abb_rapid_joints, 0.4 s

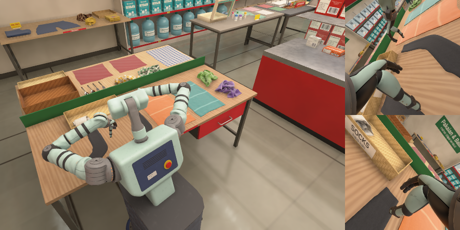R joints 102 81 -84 110 -134 68 -135, 611 -257 847, 0 0 -100, 100 0 0, 50, tips 13 8 105, 17 71 105, 4 71 106. L joints 91 48 -58 123 89 -89 74, 482 -3 863, 0 0 -100, -69 72 0, 81, tips 13 10 103, 18 -89 104, 3 -90 105. Torso joints 111. Base. Camera -515 336 1814, 58 -50 -64, -65 -76 0
T_ROB_R: MoveAbsJ [101.8,80.9,-84.1,110.1,-133.8,68.2,-135.4], vmax, fine, tool0;
T_ROB_R: g_MoveTo 50.3;
T_ROB_R: Set_thumb [12.7,8.0,104.6];
T_ROB_R: Set_index [17.4,71.0,105.3];
T_ROB_R: Set_middle [3.8,70.8,105.6];
T_ROB_L: MoveAbsJ [90.8,48.5,-57.8,122.5,88.7,-89.2,73.6], vmax, fine, tool0;
T_ROB_L: g_MoveTo 80.6;
T_ROB_L: Set_thumb [12.5,10.1,103.2];
T_ROB_L: Set_index [17.6,-89.1,104.0];
T_ROB_L: Set_middle [3.4,-89.6,105.4];
Set_torso [111.3];
Set_base [0.0,0.0,0.0];

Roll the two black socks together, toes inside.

T_ROB_R: MoveAbsJ [103.1,77.0,-84.1,110.2,-136.3,71.4,-132.6], vmax, fine, tool0;
T_ROB_R: g_MoveTo 50.4;
T_ROB_R: Set_thumb [12.9,8.2,104.6];
T_ROB_R: Set_index [17.3,70.5,105.4];
T_ROB_R: Set_middle [3.9,70.5,105.7];
T_ROB_L: MoveAbsJ [90.8,48.6,-57.8,122.7,88.7,-89.2,73.6], vmax, fine, tool0;
T_ROB_L: Set_thumb [12.7,10.7,102.6];
T_ROB_L: Set_index [17.8,-89.3,103.5];
T_ROB_L: Set_middle [3.4,-89.5,105.4];
Set_base [-2.4,-26.3,0.1];
